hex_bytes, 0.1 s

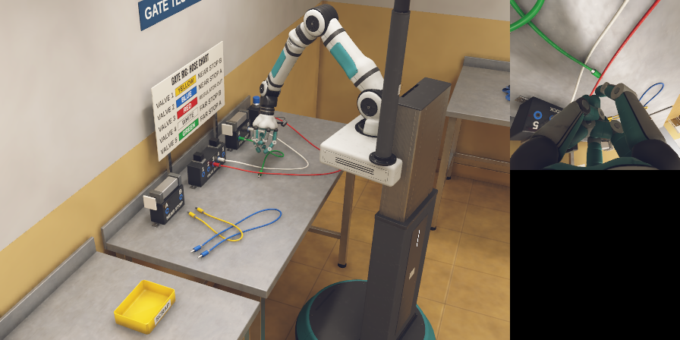R 25 1180 2123, -13 92 -36, -32 -38 -87, 23, tips 0 24 107, 13 -4 147, -16 -19 80, 4 -8 126, -14 -4 147. Base. Camera 2131, 0 52 86, 100 0 0

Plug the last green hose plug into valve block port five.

80D7FB8498198167DDCD2800800800800800800800800800800800800800800800800800800
